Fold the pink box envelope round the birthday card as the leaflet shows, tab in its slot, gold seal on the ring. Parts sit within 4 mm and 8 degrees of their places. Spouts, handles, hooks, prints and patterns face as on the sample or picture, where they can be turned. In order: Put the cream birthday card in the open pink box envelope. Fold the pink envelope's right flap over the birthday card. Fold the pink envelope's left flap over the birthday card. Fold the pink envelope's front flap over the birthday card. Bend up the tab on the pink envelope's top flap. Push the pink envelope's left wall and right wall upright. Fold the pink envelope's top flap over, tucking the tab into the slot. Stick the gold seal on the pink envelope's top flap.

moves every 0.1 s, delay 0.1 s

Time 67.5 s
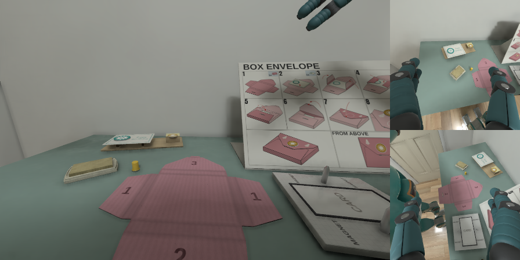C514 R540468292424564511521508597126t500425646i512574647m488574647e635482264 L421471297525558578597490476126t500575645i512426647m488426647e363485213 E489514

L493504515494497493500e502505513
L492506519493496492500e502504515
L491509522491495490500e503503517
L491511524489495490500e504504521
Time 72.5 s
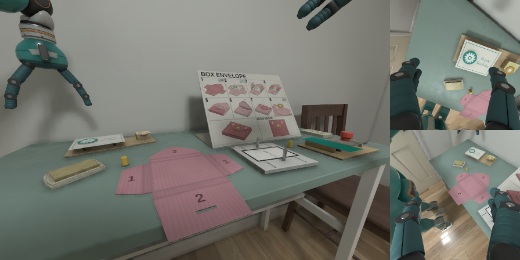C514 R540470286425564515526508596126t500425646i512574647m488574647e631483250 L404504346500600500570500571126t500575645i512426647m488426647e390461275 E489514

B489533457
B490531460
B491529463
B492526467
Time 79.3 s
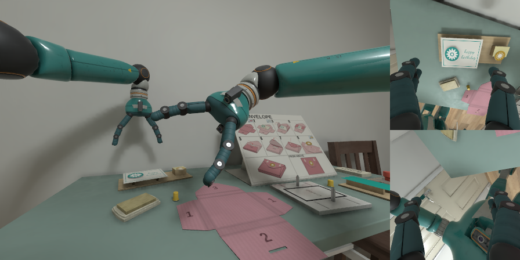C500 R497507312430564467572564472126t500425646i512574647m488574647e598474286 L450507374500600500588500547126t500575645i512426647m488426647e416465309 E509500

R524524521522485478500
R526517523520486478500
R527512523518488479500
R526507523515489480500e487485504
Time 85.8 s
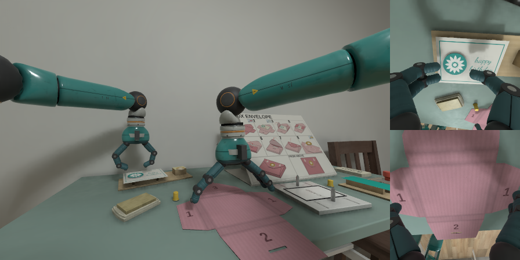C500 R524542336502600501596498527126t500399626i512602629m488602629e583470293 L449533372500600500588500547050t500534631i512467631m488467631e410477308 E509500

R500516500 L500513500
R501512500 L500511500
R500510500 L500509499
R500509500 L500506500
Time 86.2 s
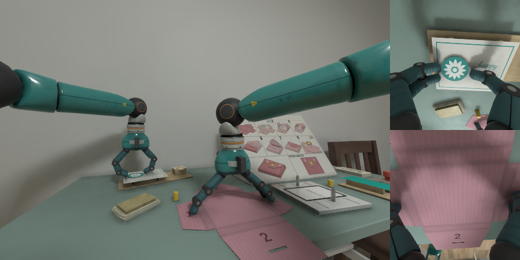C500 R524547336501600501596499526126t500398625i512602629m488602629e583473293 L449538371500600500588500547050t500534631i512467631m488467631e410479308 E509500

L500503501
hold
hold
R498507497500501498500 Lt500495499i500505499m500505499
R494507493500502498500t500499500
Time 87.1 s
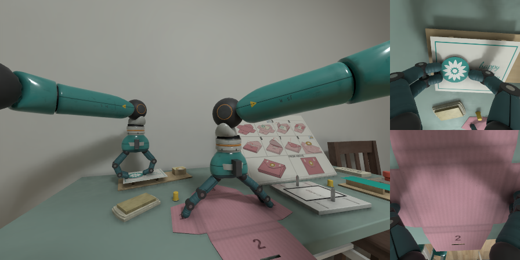C500 R519547331500600501598500521126t500397625i512603628m488603628e582474293 L449539371500600500588500547044t500532630i512470631m488472631e410480308 E509500

R488507486499503498500
R491506489t500501501
R495502493 L500501501t500495498m500503499
R498497496500500498500t500502501
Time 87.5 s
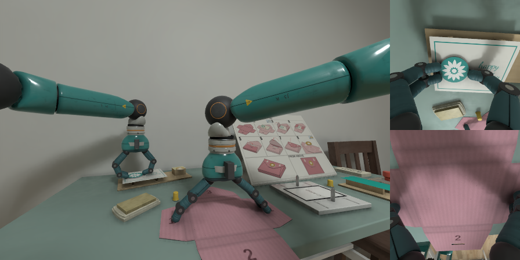C500 R515547327500600500598500518126t500397625i512602628m488602628e580474294 L449539372500600500588500547043t500530630i512469631m488470631e410480308 E509500

R499489498
R500482499
R500478500
R501478500t500499500
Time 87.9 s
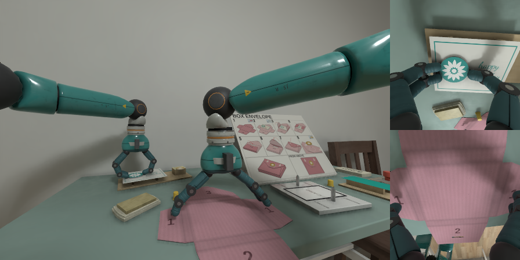C500 R515540326501600501598498518126t500399626i512602629m488602629e580470294 L449539372500600500588500547043t500530630i512469631m488470631e410480308 E509500

R500486500
R500494501
Lt500494499i500505499m500505499
hold
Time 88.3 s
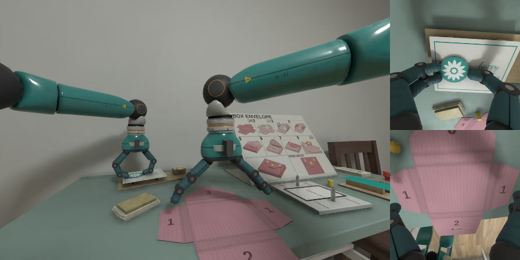C500 R515536327502600501598498518126t500398626i512602629m488602629e580468293 L449539372500600500588500547043t500530630i512469631m488470631e410480308 E509500

hold
Rt500502501i500499501m500499501 Lt500493498i500506499m500505498
Rt500508507i500492506m500492506
Rt500517514i500482513m500482513 Lt500492497i500507498m500507498
Rt500523517i500476516m500476516
Rt500520513i500479512m500479512
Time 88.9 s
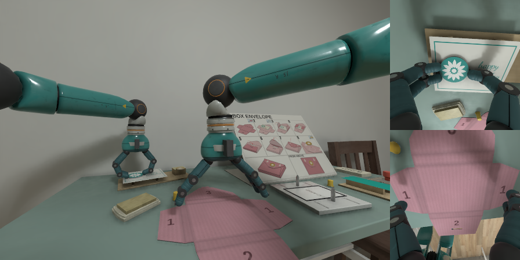C500 R515536327502600501598498518126t500412638i512587640m488588640e580468293 L449539372500600500588500547043t500530630i512469631m488470631e410480308 E509500

hold
hold
hold
hold
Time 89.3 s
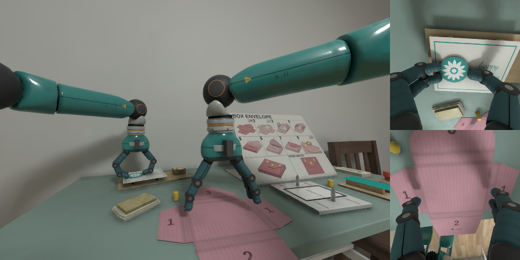C500 R515536327502600501598498518126t500425645i512575646m488575646e580468293 L449539372500600500588500547043t500530630i512469631m488470631e410480308 E509500

R509495502499500503500t500509501i500490501m500490501 L500498500
R519488505498500507500t500512500i500487500m500487500 L500494500
R530481507497499511500t500512500i500488500m500488500 L500490500
R537477509497499514500t500509499i500489499m500489499 L500489500
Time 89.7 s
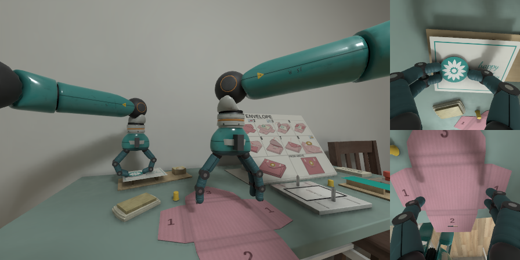C500 R523531328492600498598508519109t500436646i512562647m488562647e590467290 L449536372500600500588500547043t500530630i512469631m488470631e410479307 E509500

R542475511497499516500t500507500i500488500m500488500 L500485500
R542474511496499517500t500505500i500488500m500488500 L502480499
R541474510496499516500t500505500i500487499m500487499 L512475492500501500500
R541475511496499515500t500506500i500490497m500489497 L522475484500503500500
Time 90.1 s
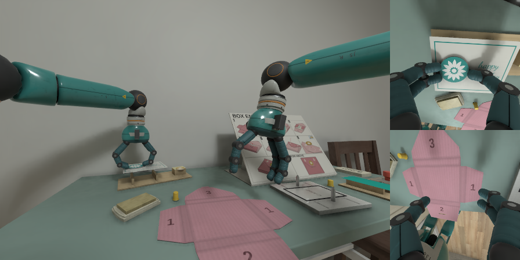C500 R541520333468594493593533519087t500444646i512548646m488548646e607468280 L451528370500600500588500547043t500530630i512469631m488470631e409475308 E509500

R541475511496499516500t500508500i500494499m500494499 L530483477499504500500
R539476510497499516500t500509500i500497498m500497498 L536494472499505500500
R532480509497499512500t500510496 L539500470499506500500
R523486506498499508500t500499500i500497498m500497498 L539501470500506500500
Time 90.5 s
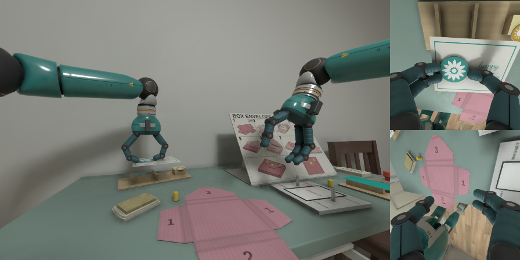C500 R556510337449586489584552518072t500452646i512542644m488541644e613469275 L464523360500600500591500541043t500530630i512469631m488470631e410473308 E509500

R511493503499499504500t500502501i500495499m500495499 L538500471500505500500
R503498501500500501500t500502500i500501500m500501500 L538500471499505500500
Rt500508499i500499500m500499500 L539500471499506499500
Rt500510498i500497500m500497500 L538500471500506499500
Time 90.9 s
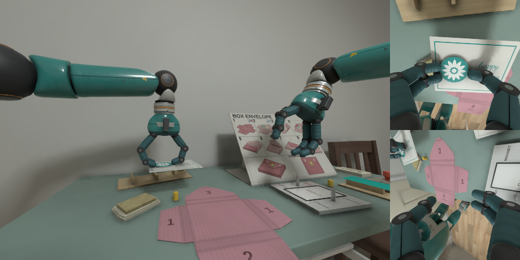C500 R560507338445583488580556519065t500457645i512539643m488539643e614469274 L483524346500600500595500532043t500530630i512469631m488470631e417475311 E509500

Rt500510499i500495500m500495500 L538500471500505500500
Rt500498498i500503500m500503500 L538501470499505500500
L538503471499506500500
L537507472500506500500
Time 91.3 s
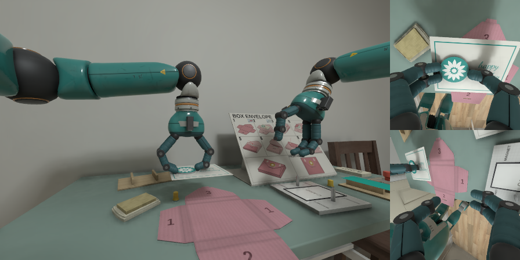C500 R560507338445583488581556519059t500462643i512538643m488538643e614469274 L498524334500600500597500525043t500530630i512469631m488470631e425475313 E509500

L530519477500504499500
L521530484500502499500
L509530492
L503523498
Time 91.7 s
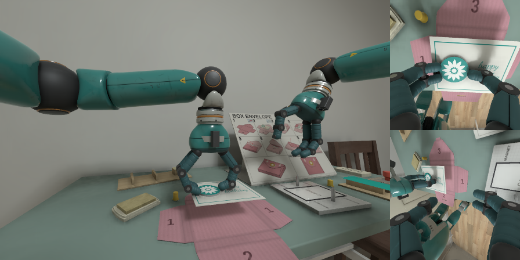C500 R560507338445583488581556518066t500458642i512541643m488541643e614469274 L509535325500600500598500520043t500530630i512469631m488470631e436482314 E509500

L500513500
L500504500
hold
hold
hold
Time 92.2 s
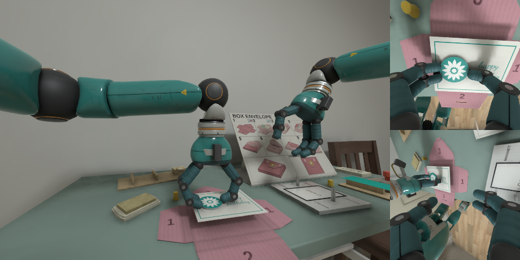C500 R560507338445583488581556519066t500458642i512541643m488541643e614469274 L510538325500600500598500520043t500530630i512469631m488470631e436484314 E509500

L500507499500501500500
L500514498500502500500
L500515498
L500511499
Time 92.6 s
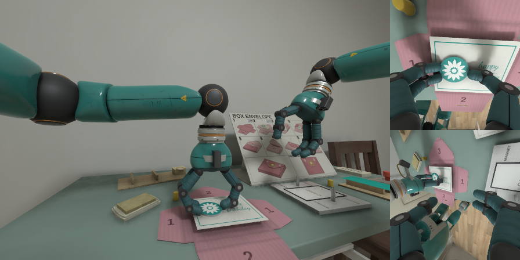C500 R560507338445583488581556518066t500458642i512541643m488541643e614469274 L510543325500600500598500518043t500530630i512469631m488470631e435486313 E509500

L500508500
L500506500
hold
hold
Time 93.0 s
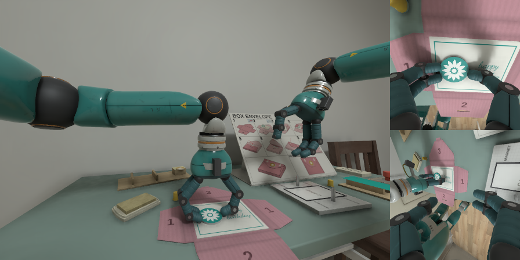C500 R560507338445583488581556519066t500458642i512541643m488541643e614469274 L510545325500600500598500518043t500530630i512469631m488470631e436487313 E509500

hold
Lt500496499i500503500m500504499
Lt500500501i500501500m500501500
Lt500502500i500498500m500498500
Lt500503500i500497503m500497501
hold
Li500498502
Li500498502m500498500
Li500497502
hold
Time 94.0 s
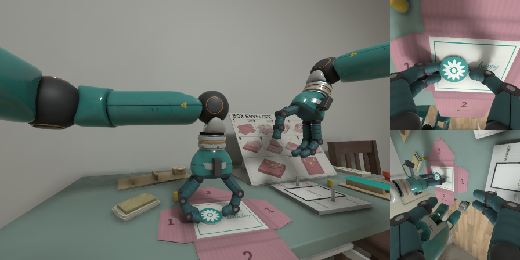C500 R560507338445583488581556519066t500458642i512541643m488541643e614469274 L510545325500600500598500518048t500533630i512468632m488467632e436487313 E509500

Li500496502
hold
Li500496503
L499502500i500496503
Li500496503
Li500495503
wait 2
R497503500 L499499500t500502502i500491507m500497505
R494506499 L500495500t500505508i500489512m500496509
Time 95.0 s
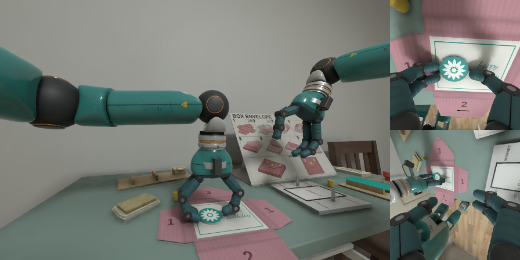C500 R560508338445583488581556518066t500458642i512541643m488541643e614469275 L510544325500600500598500518051t500533631i512465635m488466633e436487313 E509500

R490509497e500500499 L499487501t500507510i500489512e499489502
R486512496500501500500 L499482501499500499500i500489509m500496505
R485512496 L499479504499500495500i500497502
R486513496 L499481507499499491500t500502501i500505497m500498502
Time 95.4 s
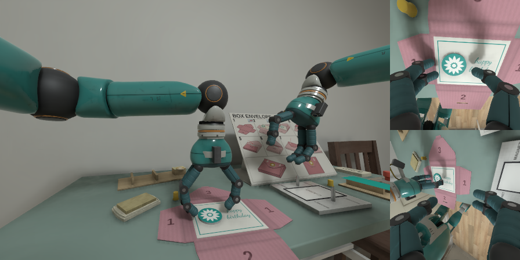C500 R554512336445583488581556518066t500458642i512541643m488541643e614470274 L510537325503600499598497518067t500540641i512452646m488460641e434482314 E509500

R486512496 L498487508498498487500t500500499i500507496m500499501
R486513496500501500500 L498492508498498485500t500500499
R486513496 L498494508498498484500t500501500
R486513496 L499494507498499484500i500500499
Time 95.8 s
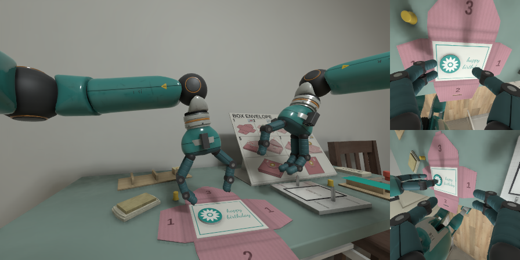C500 R548518335445583489581556517066t500458642i512541643m488541643e614473275 L509532329524597497595477521064t500541640i512459643m488459642e423484312 E509500

R487514496500501500500 L499494508498499484500
R490516497 L499494509498498485500
R493517498 L498495509498498485500
R496518499 L498495508498499485500
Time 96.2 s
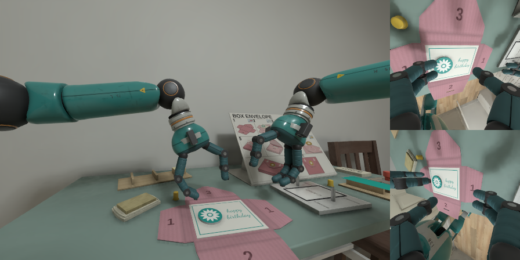C500 R543525334445583489581556516066t500458642i512541643m488541643e613476275 L509529332546589495587456524066t500542641i512459642m488459642e413489308 E509500

R498515499 L499495507498499487500
R500510500 L500497505499499491500
R501506500 L500499503
L500500501500500499500
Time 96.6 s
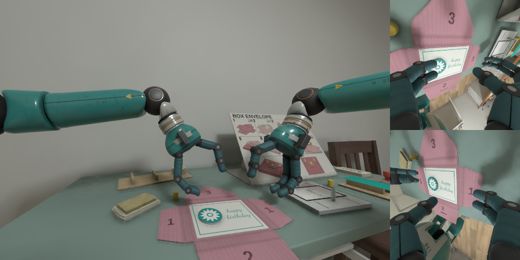C500 R543530333445583489581556516066t500458642i512541643m488541643e613479275 L509528335558581494579445526066t500542641i512459642m488459642e409492305 E509500

hold
hold
R503507501499501501500 L499506500499499500500
R507514501499502501500 L498511499
R505515501 L499514499500499499500
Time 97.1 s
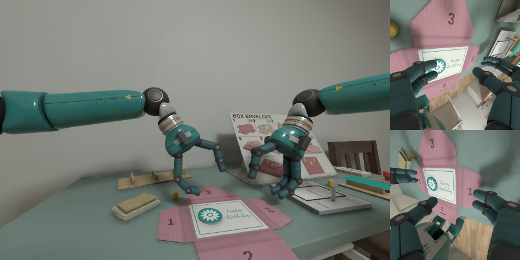C500 R544532334444582489581557515066t500458642i512541643m488541643e613480275 L509529335558581494579445527066t500542641i512459642m488459642e409494305 E509500

R502513501500501500500 L500513500
R500511500 L500512500500500500500
R500508500 L500511500
R500506500 L500509500
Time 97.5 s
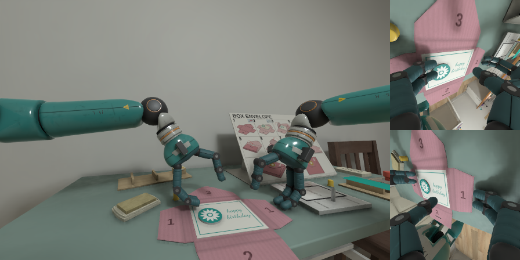C500 R545537334444582490581557514066t500458642i512541643m488541643e613483275 L509535335559581494579445527066t500542641i512459642m488459642e408497304 E509500

R499505500 L500507500
R499505500 L500505500
hold
Ri500503501 Li500497501
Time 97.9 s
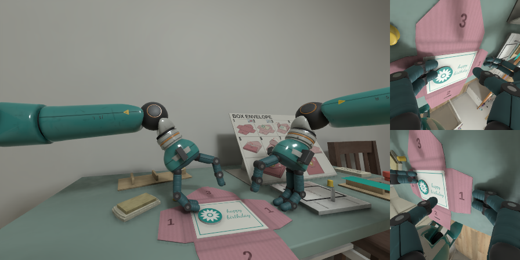C500 R545538334445583490581556514064t500458642i512539642m488539642e613483275 L509537335559581495579445527064t500542641i512462641m488459642e408497304 E509500

Rm500503501
Li500496502
Ri500504501 Li500495502
Rm500504501 Li500494502
R496502499i500505501
R493501498 Li500493501
R491501498m500504501
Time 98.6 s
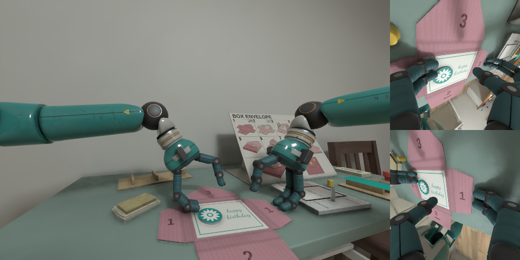C500 R544538334445583490582556514066t500458642i512541643m488541643e613483275 L509537335558581495579445527064t500542641i512462642m488459642e408497304 E509500

R492501498 Li500492501
R494499499i500503501m500502500
R495496499i500501501 Li500491501
R495492499i500499501m500499500
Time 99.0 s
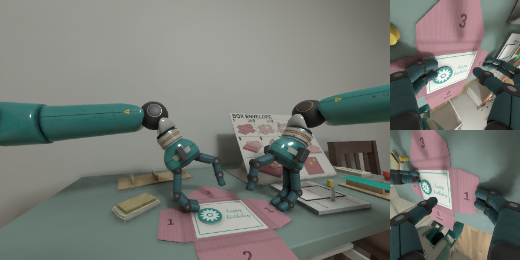C500 R542536333445583490582556514071t500458642i512546644m488546643e612482276 L509537335558581495579445527065t500542641i512461642m488459642e408497304 E509500

R495488499i500497500m500497500
R492486499i500495500m500495500e499491502 Li500491502
R488485499i500494500m500494500
R484486498i500493500m500493500 Li500491502
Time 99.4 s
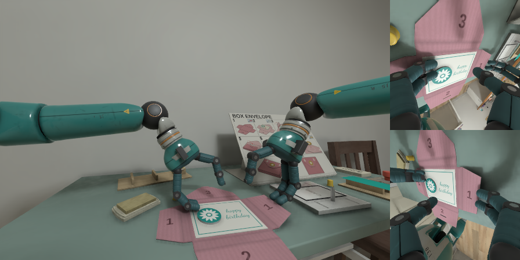C500 R540531333445583490582556514072t500458642i512547644m488547643e612479276 L509536335558581495579445527065t500542641i512460642m488459642e408497304 E509500

R480489497i500491499m500492499
R478493497i500491499m500492500
R477498496i500493499m500494500
R480502497m500498501 Li500491501
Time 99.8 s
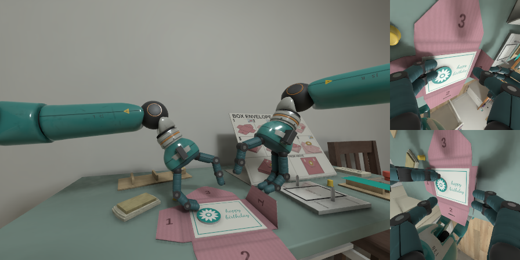C500 R532527332445583490581556514062t500458642i512538643m488537642e610477279 L509536335558581495579445527065t500542641i512460642m488459642e408497304 E509500

R484503498i500499500m500501501
R492497499i500501500m500503501
R502491501i500503501m500504501
R514490503m500504500
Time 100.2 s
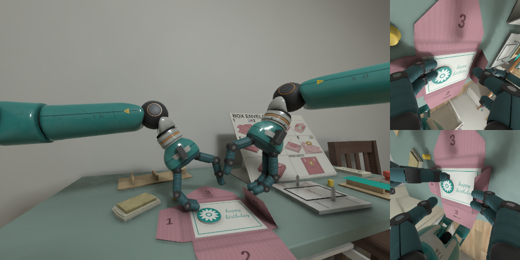C500 R528525331444582490581557514063t500458642i512539643m488538643e608477279 L509536335558581495579445527065t500542641i512460642m488459642e408497304 E509500

R524495505i500503500m500503500
R527503505
R525509504 Li500491502
R515508503
